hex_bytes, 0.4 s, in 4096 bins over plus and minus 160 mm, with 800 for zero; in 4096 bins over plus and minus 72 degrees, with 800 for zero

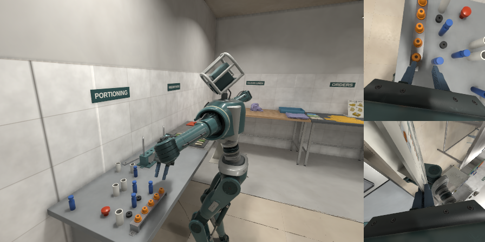R 349 451 1463, 13 68 -72, 80 -50 -33, 2. L -115 535 840, -22 89 -40, -87 0 48, 40. Base. Camera 638, 0 25 97, 100 -1 0

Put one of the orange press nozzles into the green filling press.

800800800800800800FF48876F08FB83480978BA21800800800
